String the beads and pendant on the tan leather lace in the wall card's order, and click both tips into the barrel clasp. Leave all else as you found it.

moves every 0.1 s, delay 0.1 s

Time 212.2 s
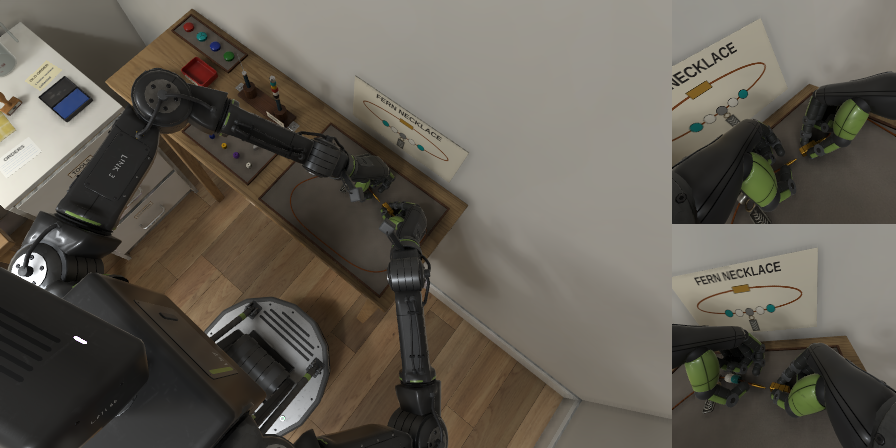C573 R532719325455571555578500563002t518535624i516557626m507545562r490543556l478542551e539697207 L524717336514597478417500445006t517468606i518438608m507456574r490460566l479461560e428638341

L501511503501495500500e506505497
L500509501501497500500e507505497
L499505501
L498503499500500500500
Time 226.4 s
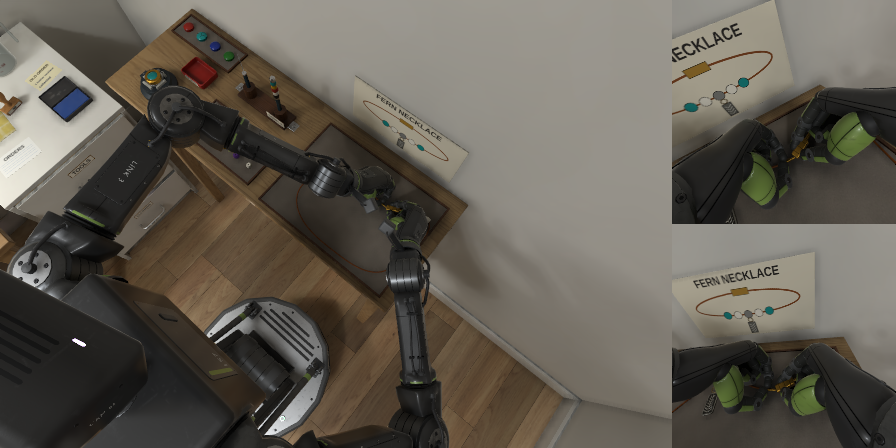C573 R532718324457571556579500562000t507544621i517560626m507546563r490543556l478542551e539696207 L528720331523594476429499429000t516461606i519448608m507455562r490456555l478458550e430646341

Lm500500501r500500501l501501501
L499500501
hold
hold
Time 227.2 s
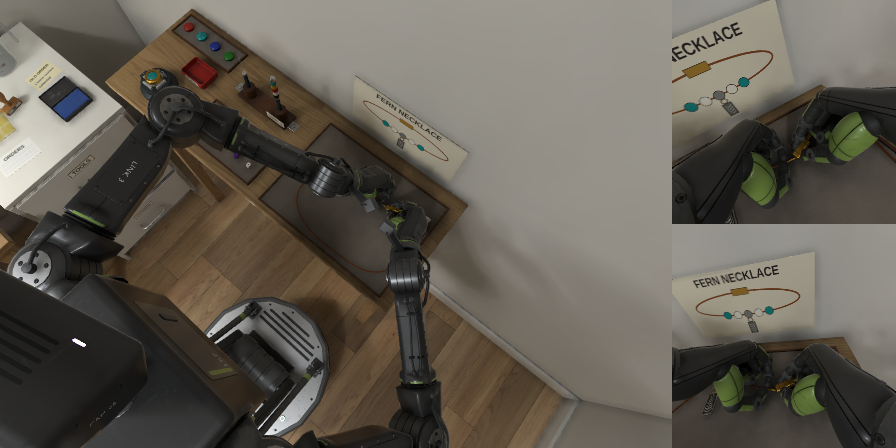C573 R532718324457571556579500562000t507544621i517560627m507546563r490543556l478542551e539696207 L528721331523594476429499429000t516461606i520448609m507455562r490456556l478458551e430647341

hold
hold
hold
Lt503488493i502512491
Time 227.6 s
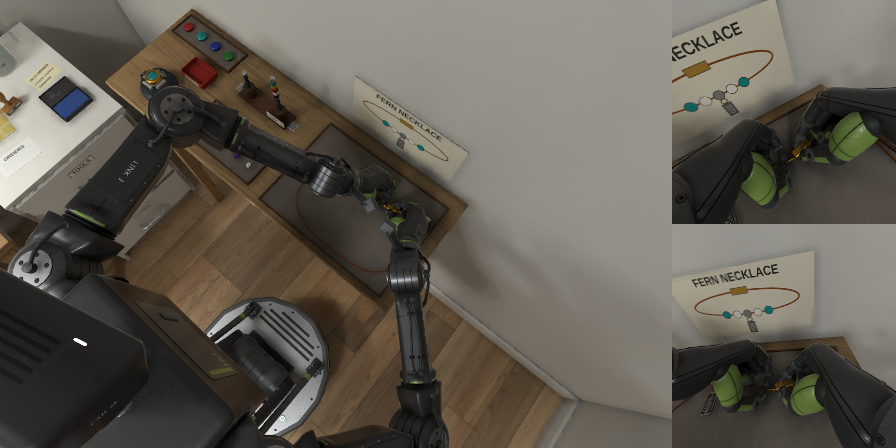C573 R533718324457571556579500562000t511543621i516562627m507546563r490543556l478542551e539696207 L528721332523594476429499429000t516461606i520448609m507455562r490456556l478458551e430647341

Lt503486491i502515489
Rt512535479 Lt504483489i503517487
Rt507536478i510451470 Lt504482488i504518485
Lt505480486i505520483
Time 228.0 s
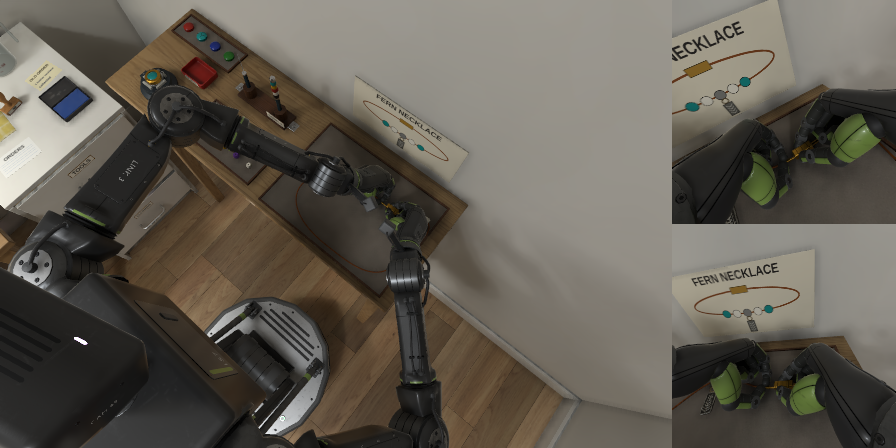C573 R533718324457571556579500562000t514542622i515562627m507546563r490543556l478542551e539696206 L528721332523594476430499429000t516461606i519448609m507455562r490456556l478458551e429647341

Lt505478484i505522481
L499499498t503487492i503513490
Lt500499499i500502499
Lt500502500i500498500
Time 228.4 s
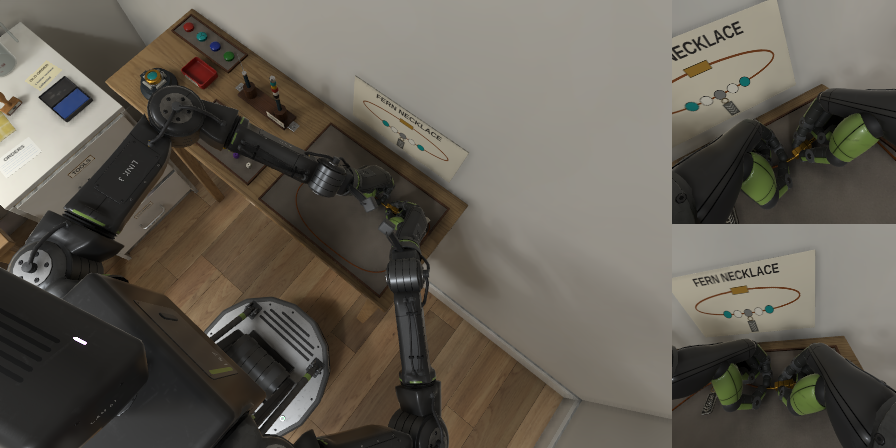C573 R532718325457571556579500562000t511544621i516562627m507546563r490543556l478542551e539696206 L528721332523594476429499429000t516461606i519448609m507455562r490456556l478458551e429647341

Lt500504500i500496500
Lt500509500i499489499m500501502r500501502l500501501
Lt501509501i499489499m500501506r500501504l500501503
Lt501505500r500501505l501502506
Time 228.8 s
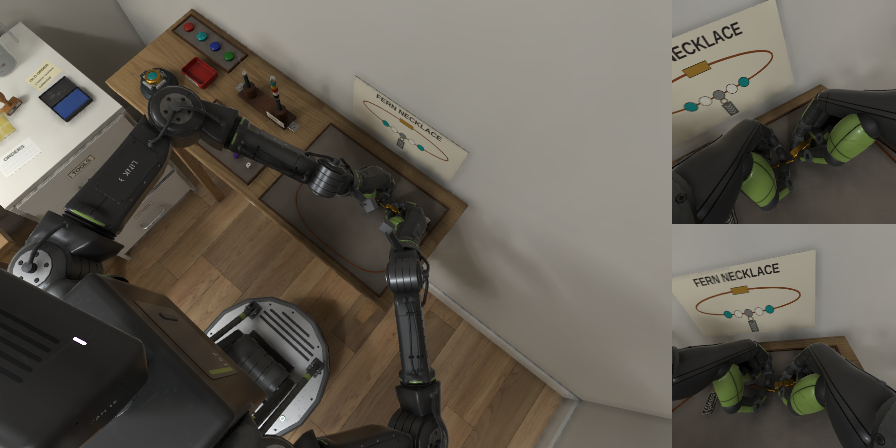C573 R532718325456571556579500562000t511544621i516562627m507546563r490543556l478542551e539697207 L528721331523594476429499429002t516466606i519442608m507455563r490457556l478459551e430647341

Lt501501500m499500506r500503504
L498496499t501500500m499500506r500502504l500500502
L496489497m500501505r500501504l500500502e497490501
L494484497l501501502
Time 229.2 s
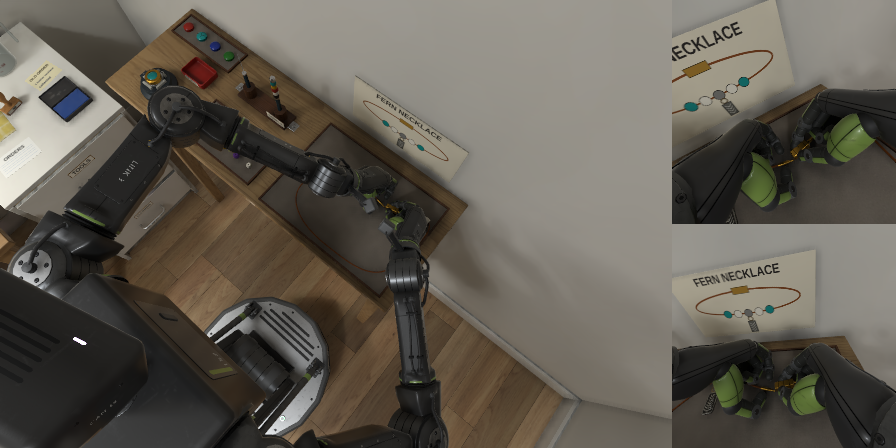C573 R532718325456571556579500562000t511544621i516562627m507546563r490543556l478542551e539697207 L528720331523594476429499429010t517471606i518435608m506456572r490460563l478460556e429645341

L492485498m500500502r500500502l501501503
L493489499i500501500r500500502
L496494499
hold
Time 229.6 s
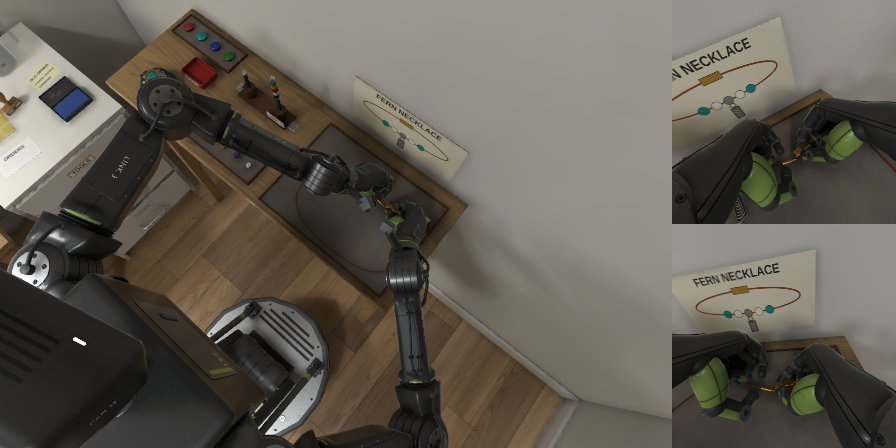C573 R532718325456571556579500562000t511544621i516562627m507546563r490543556l478542551e539696207 L525715330523594476429499429010t517471606i518435608m506456574r490460566l479461559e427642342

L499499500
hold
hold
L502505504502504501500
L505511507503508501500
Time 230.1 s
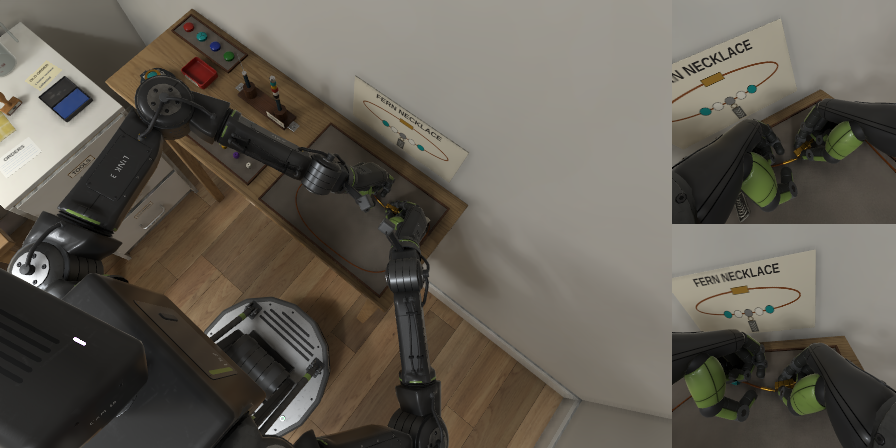C573 R532718325456571556579500562000t511544621i516562627m507546563r490543556l478542551e539696207 L525714330523594476429499429010t517471606i518436608m506456574r490460566l479461560e427642342

L505514507502508501500
L503513505502505501500
L501510502
L500507500500501500500
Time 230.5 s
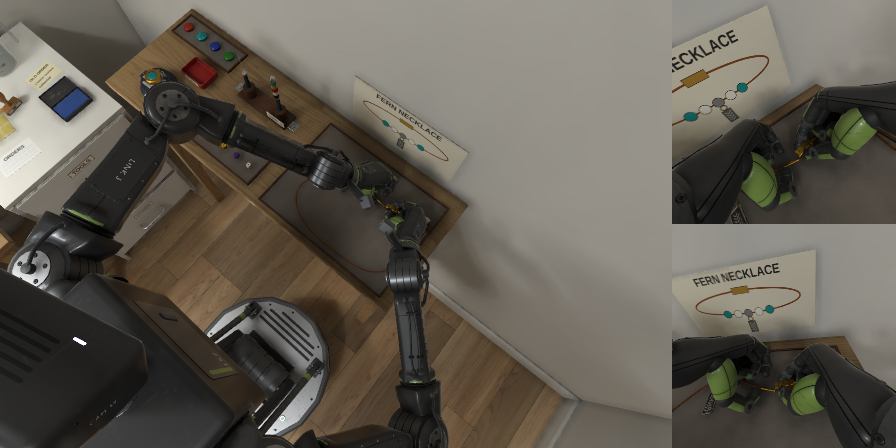C573 R532718325456571556579500562000t511544621i516562627m507546563r490543556l478542551e539696207 L527720333519596477423500437010t517471606i518436608m506456574r490460566l479461560e429644341

L499503500
L498502500500500500500
hold
Li499499500
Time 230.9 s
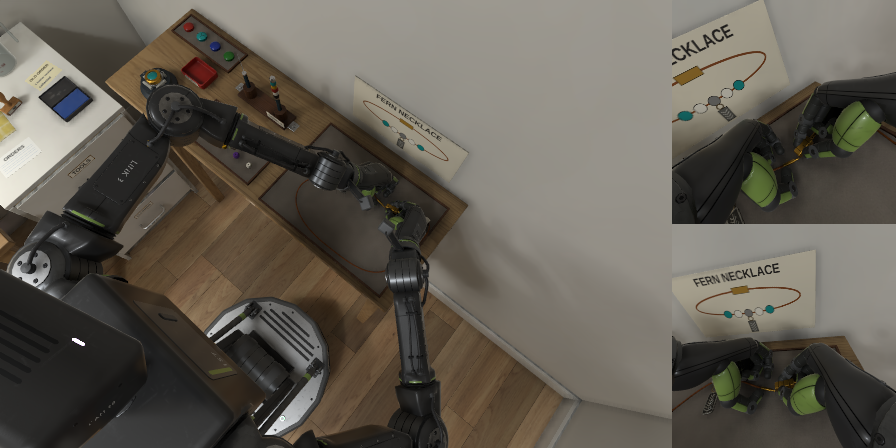C573 R532718325456571556579500562000t511544621i516563627m507546563r490543556l478542551e539696207 L527721334518596477422500437010t518471606i518436607m506456574r490460566l479461560e430646341

Rt510532481i509453472m500500499 Lt500495500i500504500
Rt509525487i507459479
Rt508519492i505465485 Li501504500
Rt508515494i505469488 Li500504500
Rt507513495i504473490 Li500504501
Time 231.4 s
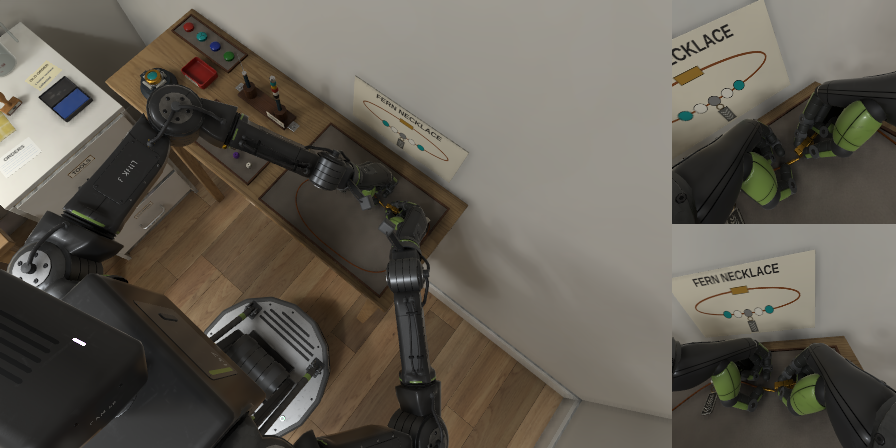C573 R532718325457571556579500561000t511543622i516562627m507546562r490543556l478542551e539696207 L527721334518596478422500437004t518467606i518439607m506456574r490460566l479461560e430646341

Rt505513495i503477491 Lt499498501i500504501
Rt503514495i504481493 Lt499497501i500504501
Rt502513495i503483494 L498502498t500502500i501505500
Rt502513496i503484495 Li501505500
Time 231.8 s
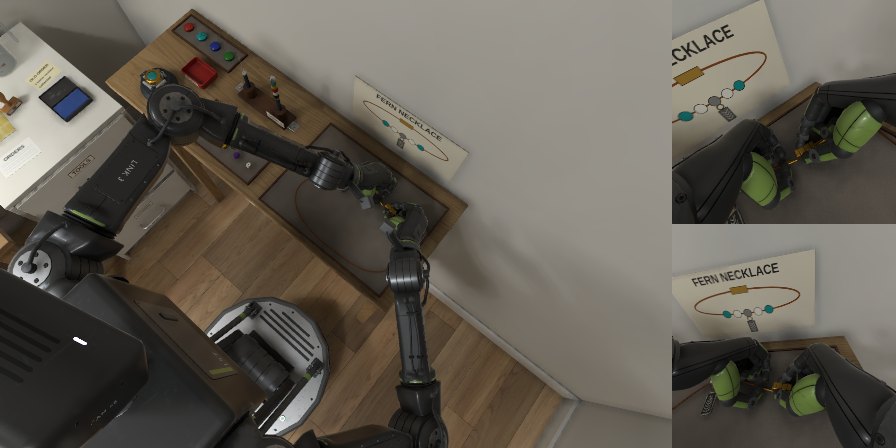C573 R532718325457571556579500561000t515538624i515559627m507545562r490543556l478542551e539697207 L527721334519596478422500437000t518465606i518443608m506456574r490460566l479461560e430646341

Rt501512496i502482493 Lt500501500i500501500
Rt502511497i503482494 Lt500497499i500501499m500500498r500500498l500499499
Lt500494498i500503498m500500497r500500497l500500497
Lt500494498m500500497
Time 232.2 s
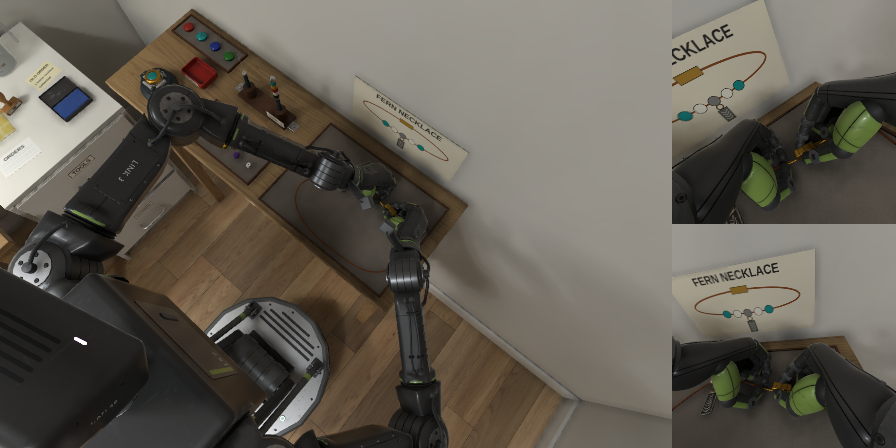C573 R532718325457571556579500562000t515537624i517559627m507545562r490543556l478542551e539697207 L527722334518596478422500437000t518464605i519447607m506456573r490460565l479461559e430646341

Ri501483494 Lt500495498i501504498m500500497r500500497l501500497
L498500500m500500497r500500497
L497497502498498498500i501505498m500500497l501499498e498497501
Rt501512496 L495494505496495496500m500500497r500500497l500500498
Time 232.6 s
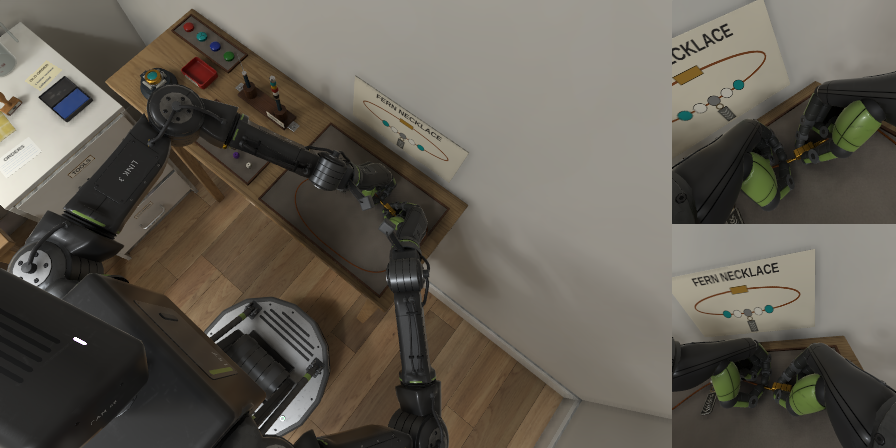C573 R532718325457571556579500562000t515537624i516559627m507545562r490543556l478542551e539697207 L527722334519596477422500437000t518463605i520448607m506456569r491460561l479461555e429645341

R497500500500504500500 L494494509494493495500t500497499i500503498m500500497l500500498
R496500500500508500500 L494497511493492494500t500498500i500501499m500500497r499499497l500499498
R496500500500510500500 L495499507495494496500r499499499l500499499
R497499500500511500500 Lm500499500r499499500l500499500
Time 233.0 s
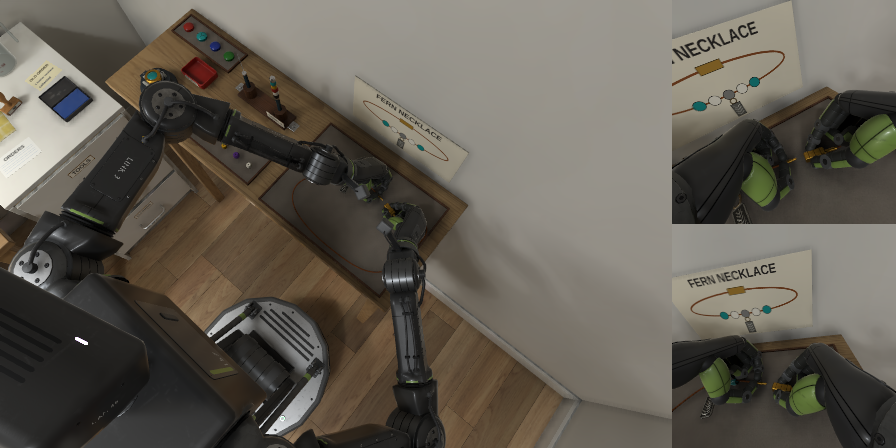C573 R532718325461571559583500556000t515537624i516559627m507545562r490543556l478542551e536700207 L526720337528592472429500429000t518463606i519448607m506456565r490459558l479460553e424647344

R497499500500511500500 Li500503499m500500501
R498499500500511500500
R497499500500511500500
R497499500500511499500
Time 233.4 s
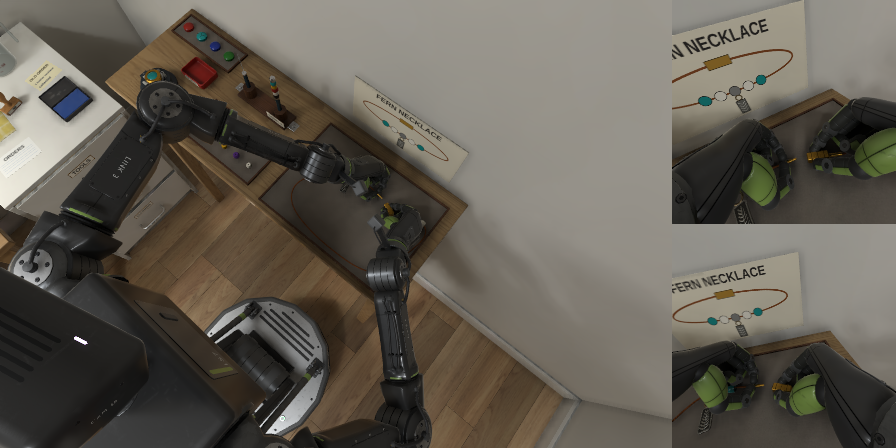C573 R532718325470571564591500542001t514536624i516558627m507545562r490543556l478542551e531704210 L526720337529591471430500429000t518463606i519448608m506456566r490459559l478459553e424647344

hold
R499499501500502500500
R500499500t501511497i502486496
Rt501507498i502489497m500500501l501500501
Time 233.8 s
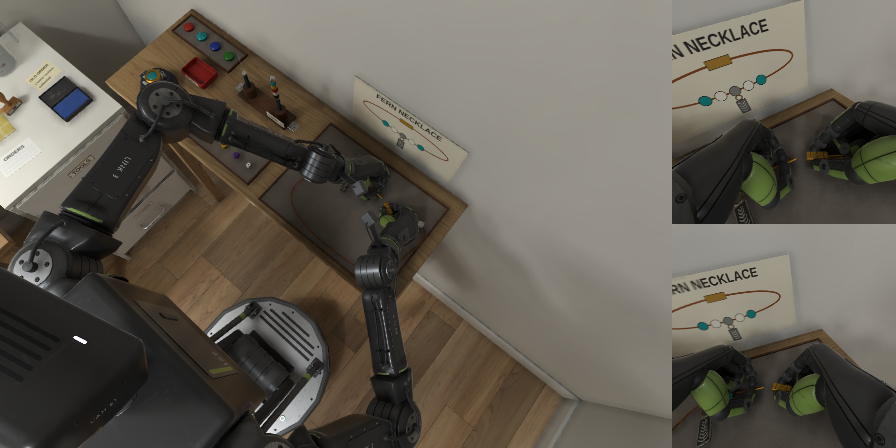C573 R531718325476571566594500534001t514536624i516558627m507545562r490543556l478542551e529706211 L525720338529591471430500429000t518463606i519448608m506456566r490459559l478459553e424647344

Rt501506498i501491497m500499502r500500502
Rm500499503r500499502l501499502
Rm500499503r500499502
Rl500499502 L499498498
